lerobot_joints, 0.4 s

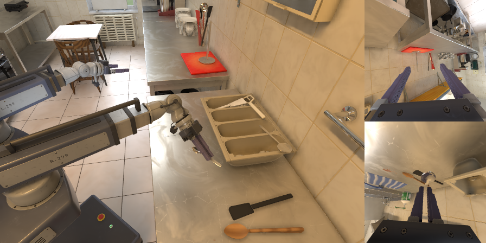R joints 21 44 38 -47 -77 79, 489 -519 1014, -5 -75 -66, 100 -7 0, 9. L joints 0 9 12 0 -20 0, 694 171 1090, 94 0 -34, 0 100 0, 80. Torso joints 682. Camera 34 -712 1604, 62 43 -66, 58 -82 1
{"right_j1.pos": 20.6, "right_j2.pos": 43.7, "right_j3.pos": 37.7, "right_j4.pos": -47.5, "right_j5.pos": -77.4, "right_j6.pos": 78.7, "right_grip.pos": 11, "left_j1.pos": 0.2, "left_j2.pos": 8.9, "left_j3.pos": 11.5, "left_j4.pos": 0.4, "left_j5.pos": -20.0, "left_j6.pos": -0.3, "left_grip.pos": 100, "t1.pos": 682.4}

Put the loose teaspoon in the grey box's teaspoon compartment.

{"right_j1.pos": 12.5, "right_j2.pos": 50.9, "right_j3.pos": 45.0, "right_j4.pos": -46.2, "right_j5.pos": -70.9, "right_j6.pos": 72.9, "right_grip.pos": 0, "left_j1.pos": 0.2, "left_j2.pos": 8.9, "left_j3.pos": 11.5, "left_j4.pos": 0.4, "left_j5.pos": -20.0, "left_j6.pos": -0.3, "left_grip.pos": 100, "t1.pos": 682.4}
